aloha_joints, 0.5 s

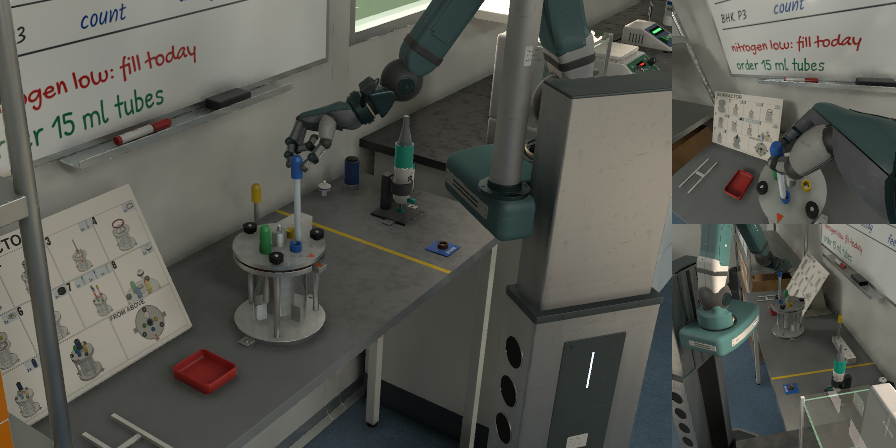R joints -82 9 138 -23 59, 92 505 348, -44 55 -70, 78 63 0, 7, tips 17 31 124, 16 61 125, 6 45 63. Torso joints 747. Base. Camera -1306 891 956, 85 -28 -45, -30 -95 2
[-1.435, 0.151, 2.409, -0.395, 1.029, 0.08, 0.017, 0.031, 0.124, 0.016, 0.061, 0.125, 0.006, 0.045, 0.063, 0.747, 0.000, 0.000, 0.000]

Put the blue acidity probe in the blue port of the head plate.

[-1.433, 0.363, 2.420, -0.622, 1.014, 0.00, 0.018, 0.044, 0.120, 0.018, 0.049, 0.121, 0.006, 0.045, 0.063, 0.747, 0.000, 0.000, 0.000]
